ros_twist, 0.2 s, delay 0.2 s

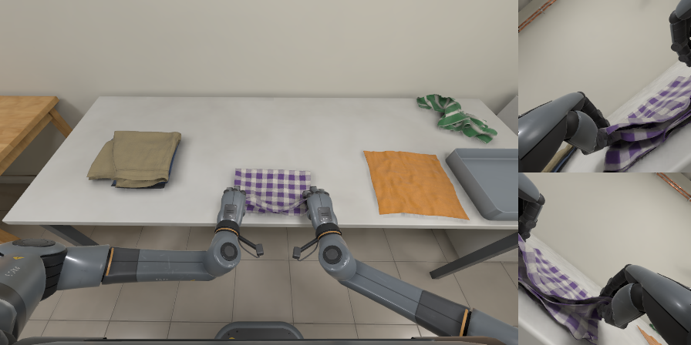R 500 -154 850, 69 4 -72, 72 5 69, 0, tips 17 41 122, 24 56 124, 6 56 123, -13 51 121. L 510 57 850, 70 -4 -71, -71 6 -70, 0, tips 15 -37 124, 24 -49 125, 6 -50 125, -13 -48 121. Base. Head 0 52. Camera 125 0 1464, 62 0 -78, 0 -100 0

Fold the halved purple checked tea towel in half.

right_twist: {linear: {x: -0.015, y: 0.009, z: -0.030}, angular: {x: 0.00, y: 0.02, z: 0.00}}
right_gripper: {position: 0.000}
right_thumb: {thumb_x: 0.000, thumb_y: 0.000, thumb_z: 0.000}
right_index: {index_x: 0.000, index_y: 0.000, index_z: 0.000}
right_middle: {middle_x: 0.000, middle_y: 0.000, middle_z: 0.000}
right_ring: {ring_x: 0.000, ring_y: 0.000, ring_z: 0.000}
left_twist: {linear: {x: -0.008, y: 0.004, z: -0.025}, angular: {x: 0.00, y: 0.02, z: 0.01}}
left_gripper: {position: 0.000}
left_thumb: {thumb_x: 0.000, thumb_y: 0.000, thumb_z: 0.000}
left_index: {index_x: 0.000, index_y: 0.000, index_z: 0.000}
left_middle: {middle_x: 0.000, middle_y: 0.000, middle_z: 0.000}
left_ring: {ring_x: 0.000, ring_y: 0.000, ring_z: 0.000}
cmd_vel: {linear: {x: 0.000, y: 0.000}, angular: {z: 0.00}}
head: {pan: 0.00, tilt: 0.00}
